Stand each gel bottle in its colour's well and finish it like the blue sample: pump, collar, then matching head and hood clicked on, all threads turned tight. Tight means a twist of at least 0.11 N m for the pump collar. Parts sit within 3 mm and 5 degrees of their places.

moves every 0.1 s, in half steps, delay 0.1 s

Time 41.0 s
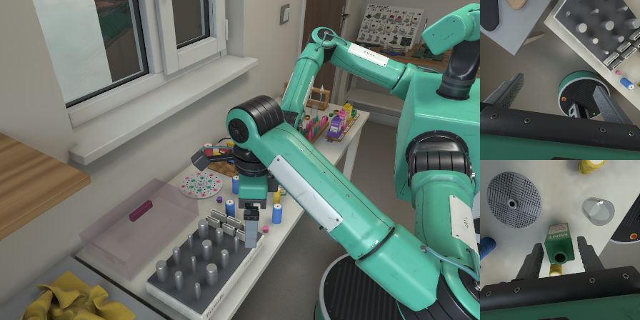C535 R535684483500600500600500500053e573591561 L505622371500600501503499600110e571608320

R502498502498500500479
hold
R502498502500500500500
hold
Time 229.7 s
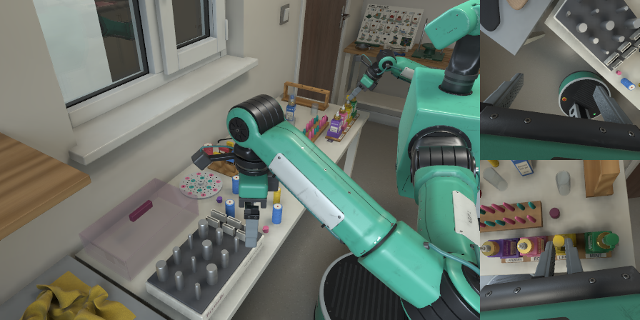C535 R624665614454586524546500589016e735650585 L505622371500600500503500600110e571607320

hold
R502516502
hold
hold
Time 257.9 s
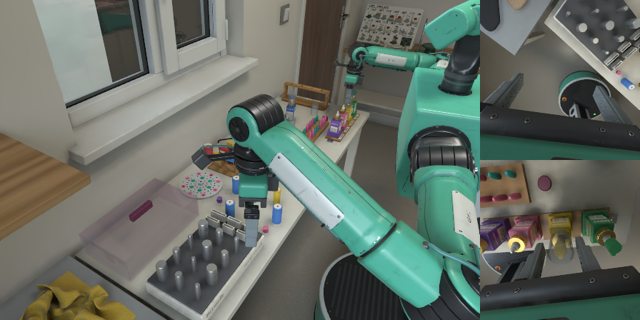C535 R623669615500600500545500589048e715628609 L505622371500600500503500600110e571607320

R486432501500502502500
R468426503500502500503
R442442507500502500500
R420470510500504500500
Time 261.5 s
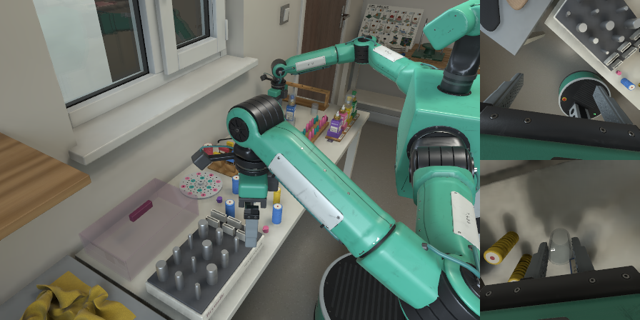C535 R542691625500600500557500582035e634613621 L505622371500600500503500600110e571607320

hold
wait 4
R502474502
R504446501e502476500
R506420501e510466500
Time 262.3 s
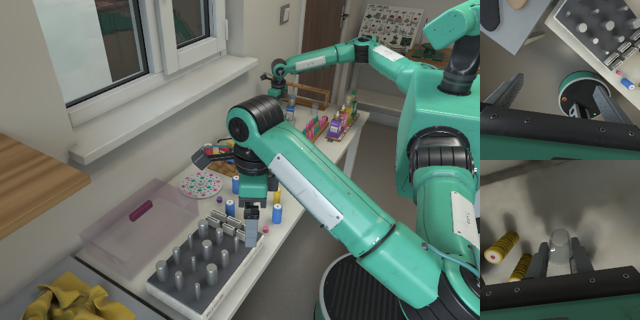C535 R542688625500600500557500582035e635610622 L505622371500600500503500600110e571607320

R508404500e510468500
R513394501e512464499
R521396501
R535400502
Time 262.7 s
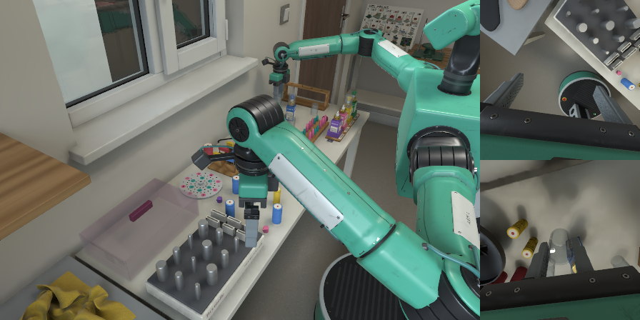C535 R544667626500600500557500582035e639603622 L505622371500600500503500600110e571607320

R552412502
R575440505
R594472505
R602494505
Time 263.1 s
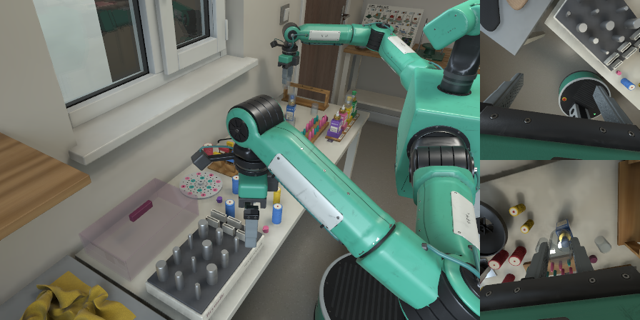C535 R557651627500600500557500582035e654601624 L505622371500600500503500600110e571607320

R606502504
R606506504498500498500
R606506504
R606506504
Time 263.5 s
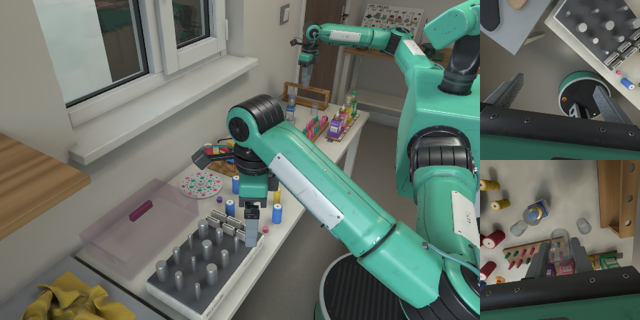C535 R580651628500600500557500582035e676609624 L505622371500600500503500600110e571607320

R606506504
R605506502500498500500
R605506502
R605506502e585548466
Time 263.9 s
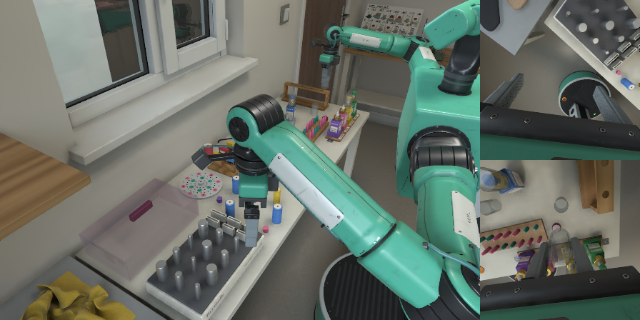C535 R603652629499600500557500582035e697618619 L505622371500600500503500600110e571607320

R603506503e578552464
R593504503e568548464
R583504504498500500500e561536463
R568504503e552520466
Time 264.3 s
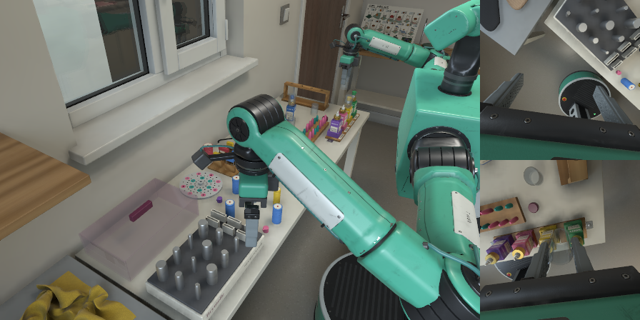C535 R624653630499600500557500582035e713629610 L505622371500600500503500600110e571607320

R551502500e535506475
R527500500e518496488
R508500500e505500497
hold
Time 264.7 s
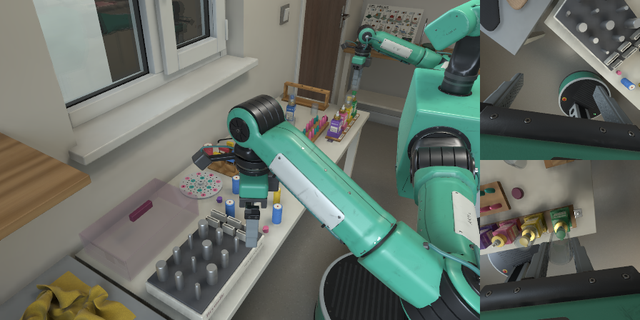C535 R633654630500600500557501582035e718629607 L505622371500600500503500600110e571607320

R502500500
R502500500
R502512500e502492500
R502526500e507486496
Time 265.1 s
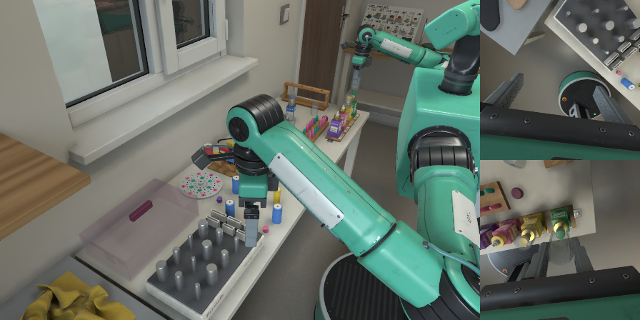C535 R633654630500600500557501582035e719629606 L505622371500600500503500600110e571607320

R502532498e509490494
R502532500
R502532500
R502526500
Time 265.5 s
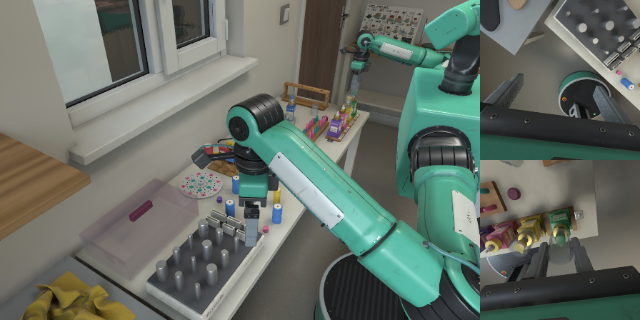C535 R633662631500600500557500582035e721627605 L505622371500600500503500600110e571607320

R500518498
R502512498
R502506500
hold
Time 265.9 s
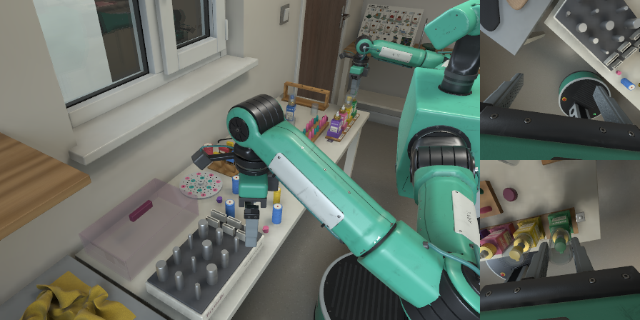C535 R633665630500600500557500582035e721627605 L505622371500600500503500600110e571607320

hold
hold
R502508498
R502518498
R502522500
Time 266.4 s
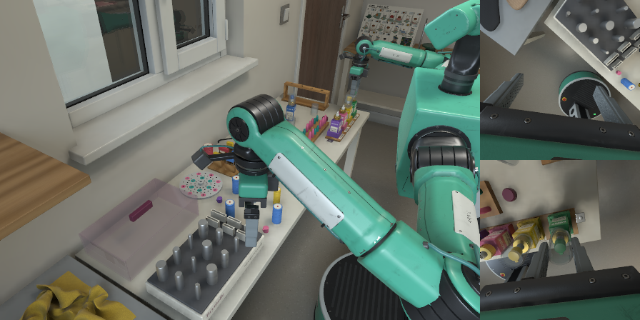C535 R633667630500600500557500582035e722627605 L505622371500600500503500600110e571607320

R502522500
R502524500
R502532500
R502534500
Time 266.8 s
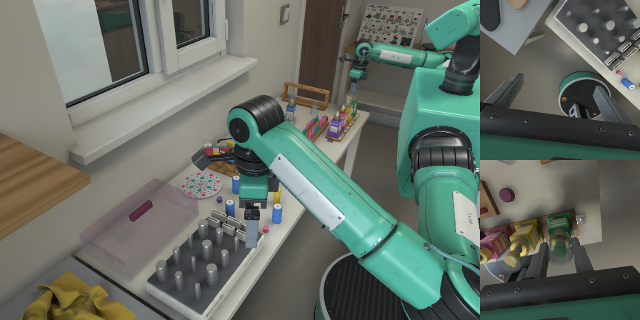C535 R633669630499600501557499582035e722626604 L505622370500600500503500600110e571607320

hold
hold
hold
R502516500e498506500
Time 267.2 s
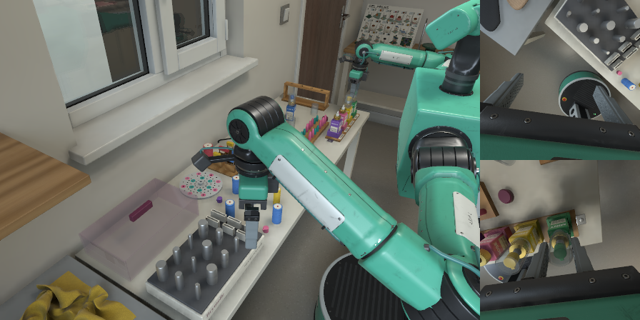C535 R633670630500600502557499582034e722627604 L505623370500600500503500600110e571607320

R504506499e496506501
R502496500e500506500
R504490499
R503488497
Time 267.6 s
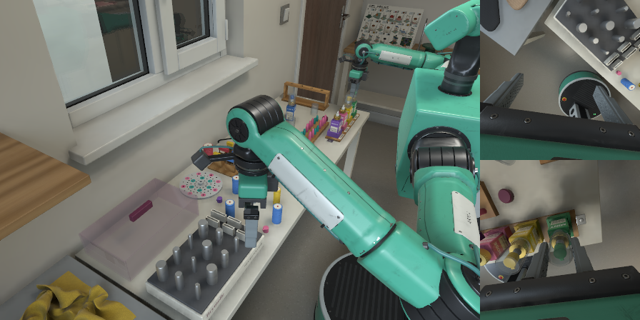C535 R633669631500600500557500582034e722628604 L505622371500600500503500600110e571607320

hold
hold
hold
R502502498
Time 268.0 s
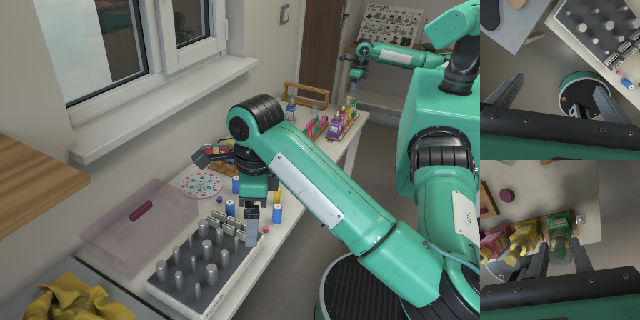C535 R633668631499600501557500582034e722628604 L505622371500600500503500600110e571607320

R502506498498500498513
R502506498
hold
hold
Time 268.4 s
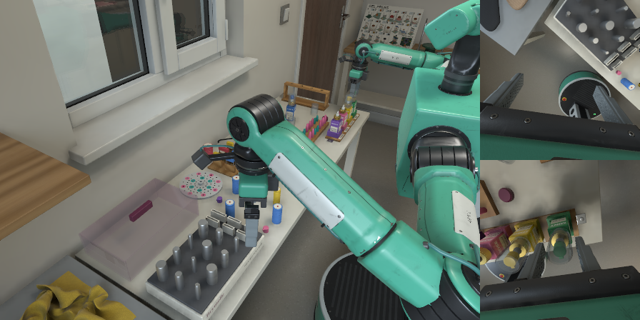C535 R633670630500600500557500582047e722628604 L505622371500600500503500600110e571607320

hold
hold
R502476500
R500452500
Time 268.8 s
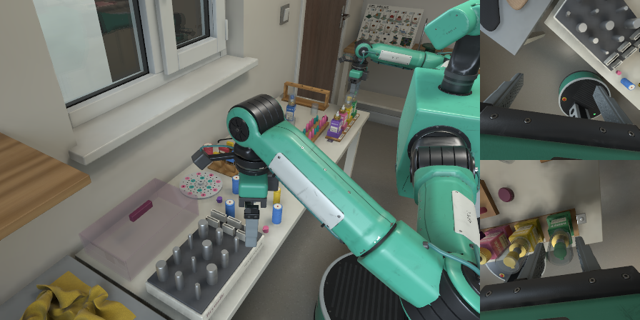C535 R633668630500600499557500582047e722627605 L505622371500600500503500600110e571607320

R500436500
R502434500
R502458500
R502484498
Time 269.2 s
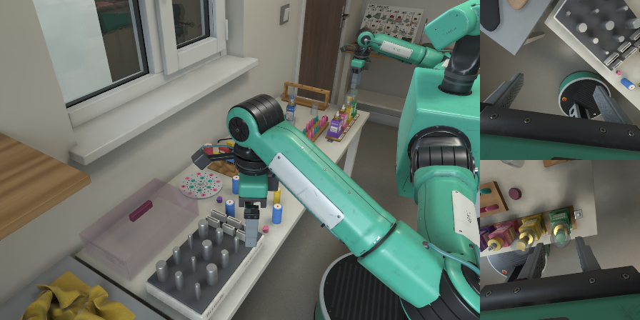C535 R633656630500600499557501582047e720626606 L505622371500600500503500600110e571607320

R502498500
hold
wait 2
B500504500
B501516500
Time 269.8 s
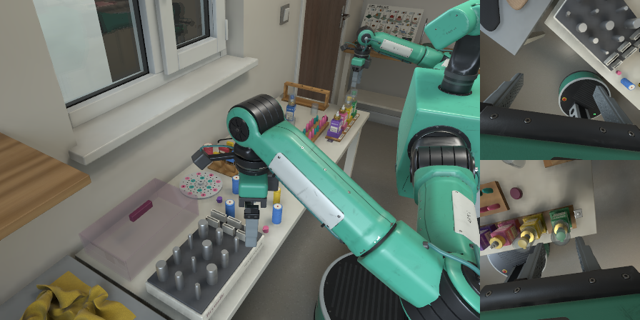C535 R633656630500600499557501582047e719626606 L505622371500600500503500600110e571607319

B502532500
B502545500
B502549501
B502544501
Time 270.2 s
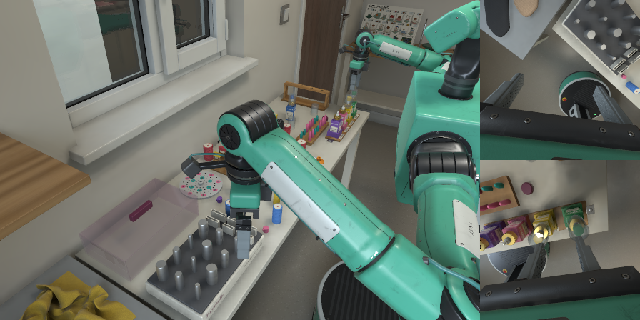C535 R627656617500600499557501582047e712626590 L498622357500600500503500600110e564607304

B501531500
B500515500
hold
hold
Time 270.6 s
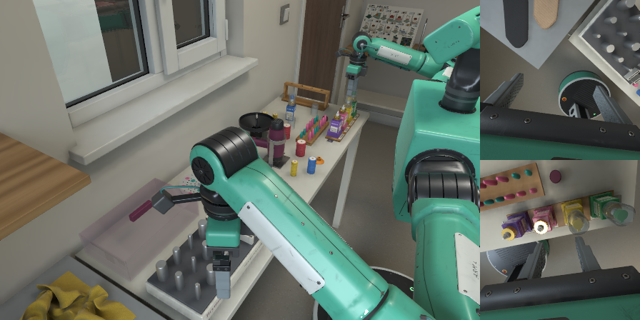C535 R622655606500600500557500582047e709626582 L494623346500600500503500600110e561607296

hold
hold
hold
hold
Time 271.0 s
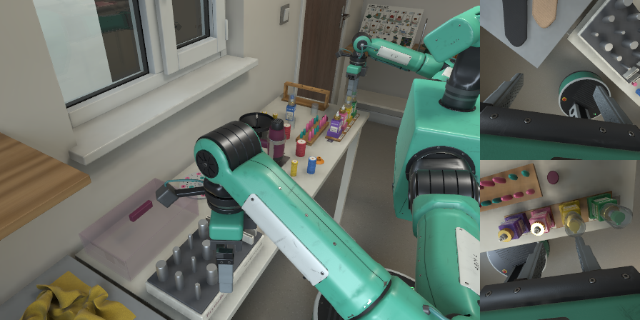C535 R622656607500600499557500582047e709626583 L494622347500600500503500600110e561607296

hold
R486494485500502500500
R467488464500506500486
R448486444502510500500
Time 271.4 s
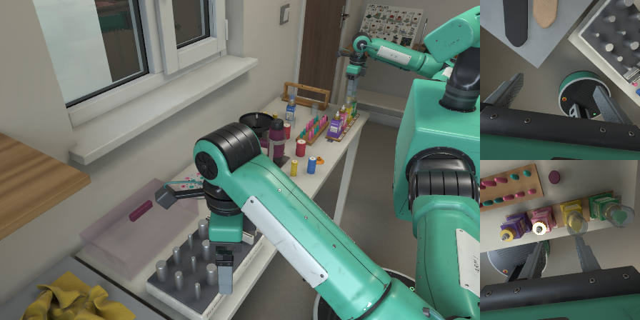C535 R620655604500600499558500582047e706625585 L495622347500600500503500600110e561607296

R435490433500514500500
R430492426500516500500
R429492424500516500500
R430494426500516500500
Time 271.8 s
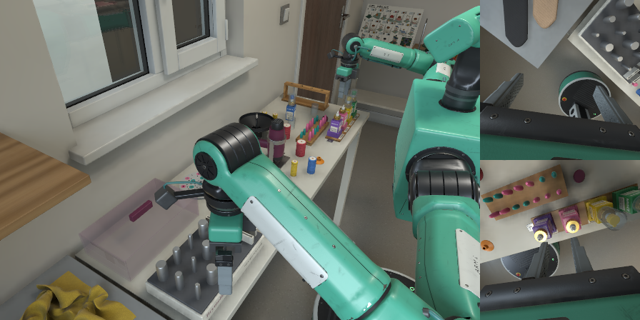C535 R605653590500600500566500575033e694620592 L494622347500600500503500600110e561607296

R430494426498516500500
R430494426498516500500
R428494426500516500500
R430496426500514500500e400468521
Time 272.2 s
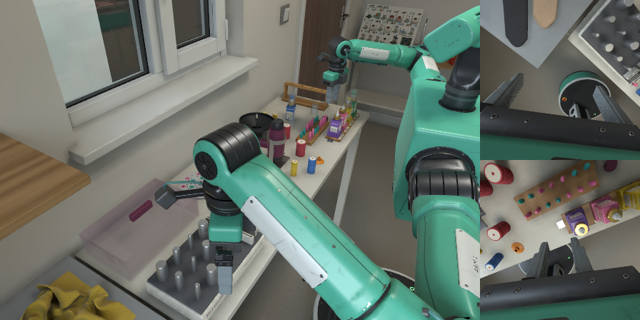C535 R589653574500600500575500567033e674614599 L494622347500600500503500600110e561607296

R430496426500514500500e397464516
R430494428500516502500e397466509
R428496428500516502500e392468502
R428496428500516500500
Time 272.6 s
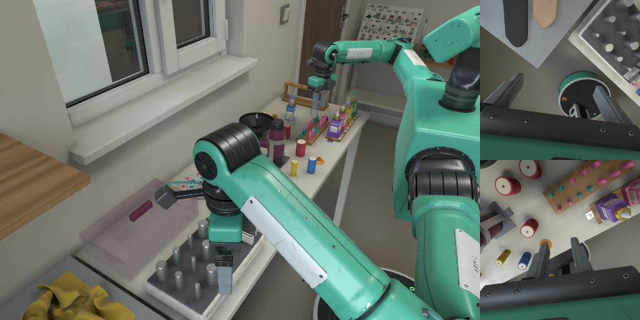C535 R572652557500600500582500558033e651607601 L494622347500600500503500600110e561607296

R428496426500516500500
R428498426500516502500
R428498426498516502500
R428498428498516502500e396478468
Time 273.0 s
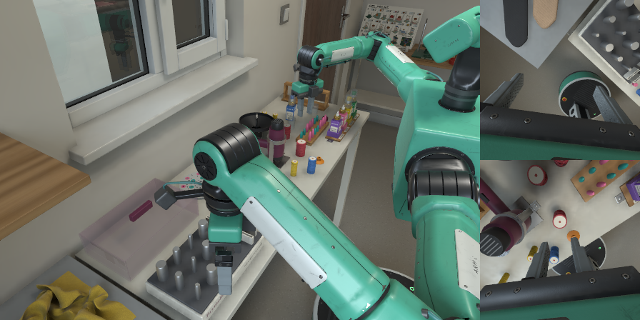C535 R556652541500600500588500547033e626602598 L494622347500600500503500600110e561607296

R429496430500514500500e399474462
R428496428500514500500
R428500426500516502500
R428502428500516502500
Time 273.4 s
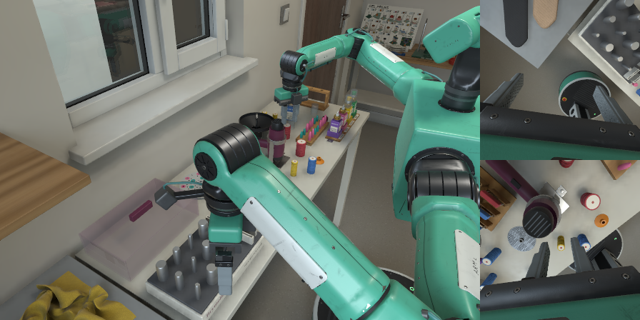C535 R539652525501600500593499537033e604598588 L494622347500600500503500600110e561607296

R428502428500516502500
R428504428500516502500e416490437
R429504430498516502500e421492434
R429506432498514502500e427498433
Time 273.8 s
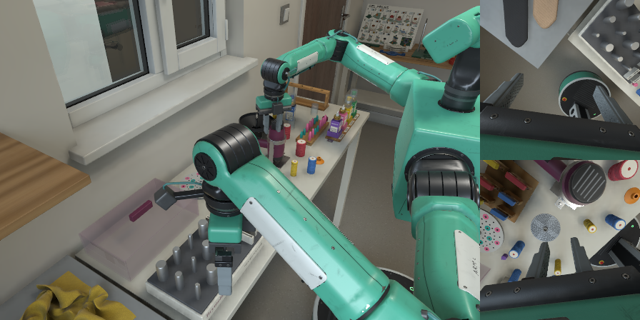C535 R523653508501600500597499525033e585596575 L494622347500600500503500600110e561607296

R427510431500514502500
R427512431500516502500
R429514430500516502500
R429520434500514502500
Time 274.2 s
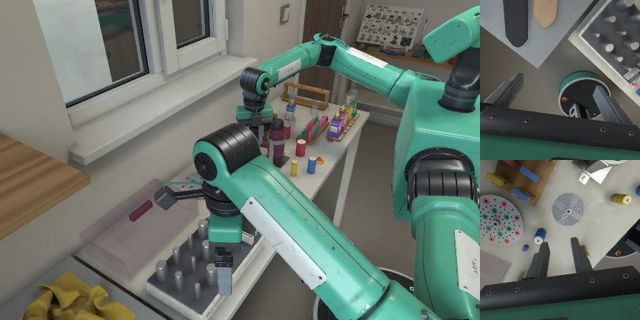C535 R507656492501600500599499513033e570597558 L494622347500600500503500600110e561607296

R429526434500514502500
R432534436498516502500
R437542441499516504500
R448552452501514504500
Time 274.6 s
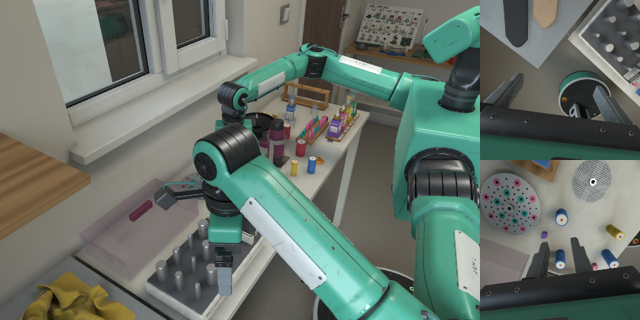C535 R491663477501600500600499502033e559602539 L494622347500600500503500600110e561607296

R461558466500512502500
R478554483500510502500
R490544494500506502500
R498524500
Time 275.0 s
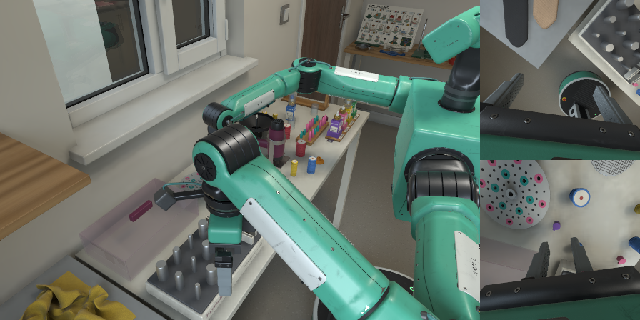C535 R484675470500600500600500493033e555609531 L494622347500600500503500600110e561607296

hold
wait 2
R502498502
hold
hold
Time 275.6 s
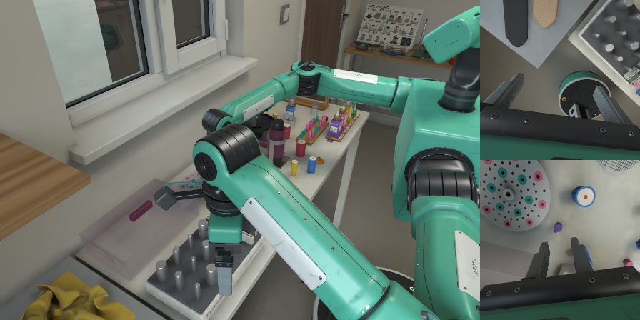C535 R483677470500600500600500493033e555610531 L494622347500600500503500600110e561607296

R502498502498502500500
hold
R502498502500500500500
hold
R502500502500506500500
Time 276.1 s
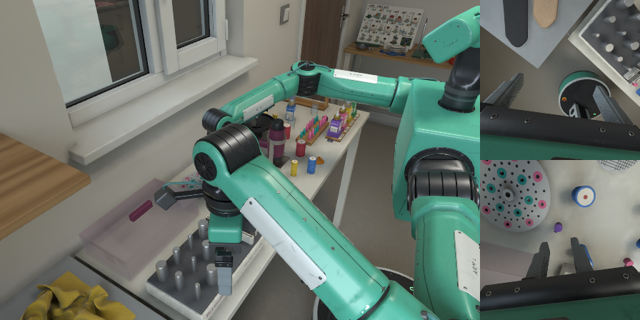C535 R483677470500600500600500492033e555610531 L494622347500600500503500600110e561607296

R501508504500534502500
R499518506500564502500
R499524506500578502500
R501526504498578502500e499504494
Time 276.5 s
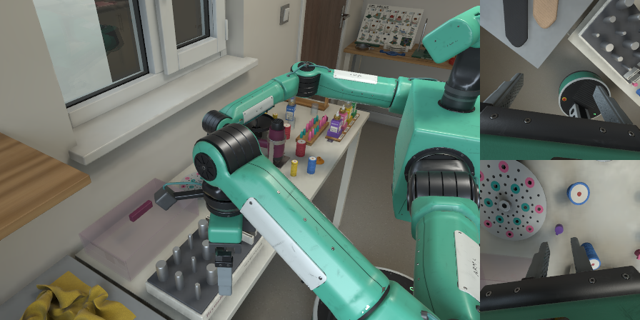C535 R483680471500600500592500461033e555611530 L494622347500600500503500600110e561607296

R502534502498568502500e496510491
R502540502500554500500
R502550502500530500500
R500552502
